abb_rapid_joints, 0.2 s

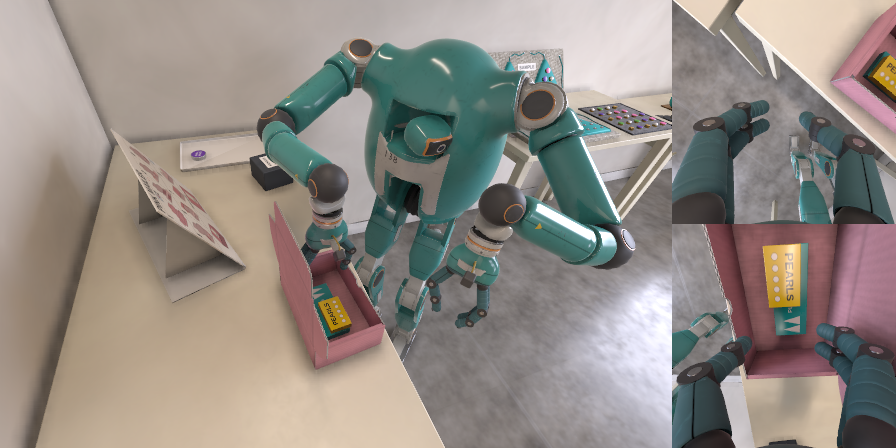R joints 76 26 -58 81 70 -97 98, 483 -20 112, 0 1 -100, 84 -54 0, 71, tips 0 -45 146, 12 43 147, -12 43 147. L joints 39 50 -21 121 52 -105 139, 446 252 136, 31 -1 -95, 1 -100 2, 33, tips 0 26 145, 12 -24 146, -12 -24 146. Torso joints 483. Base. Camera 912 264 699, -64 -39 -66, -56 83 4
T_ROB_R: MoveAbsJ [76.4,25.9,-57.9,81.4,70.4,-97.2,98.0], vmax, fine, tool0;
T_ROB_R: g_MoveTo 71.2;
T_ROB_R: Set_thumb [0.0,-45.0,145.8];
T_ROB_R: Set_index [11.5,43.5,146.7];
T_ROB_R: Set_middle [-11.5,43.1,146.7];
T_ROB_L: MoveAbsJ [38.6,49.8,-20.8,121.0,51.8,-104.8,139.3], vmax, fine, tool0;
T_ROB_L: g_MoveTo 32.6;
T_ROB_L: Set_thumb [0.0,25.7,145.1];
T_ROB_L: Set_index [11.5,-24.1,146.2];
T_ROB_L: Set_middle [-11.5,-23.9,146.1];
Set_torso [483.4];
Set_base [0.0,0.0,0.0];

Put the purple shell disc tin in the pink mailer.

T_ROB_R: MoveAbsJ [71.2,34.2,-56.2,95.5,71.3,-99.2,102.0], vmax, fine, tool0;
T_ROB_R: g_MoveTo 72.8;
T_ROB_R: Set_thumb [0.0,-45.2,145.7];
T_ROB_R: Set_index [11.5,45.0,146.5];
T_ROB_R: Set_middle [-11.5,44.6,146.6];
T_ROB_L: g_MoveTo 32.8;
T_ROB_L: Set_thumb [0.0,25.4,145.0];
T_ROB_L: Set_index [11.5,-24.2,146.2];
T_ROB_L: Set_middle [-11.5,-24.5,146.1];
Set_base [0.0,0.1,0.0];
